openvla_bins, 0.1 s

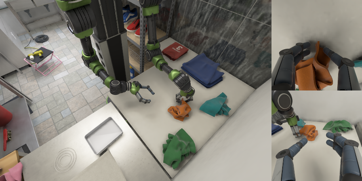R 95 42 833, 86 51 -6, -47 73 -49, 50, tips 0 -34 145, 12 33 146, -12 33 147. L 349 77 947, 2 57 82, 98 14 -12, 34, tips 0 26 145, 12 -25 147, -12 -25 147. Base. Camera 1710, -2 -57 -82

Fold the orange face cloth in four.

128 128 128 128 128 128 102 128 128 128 128 128 128 128 128 128 128 128 128 128 128 128 59 128 125 128 128 131 128 128 131 128 128 128 128
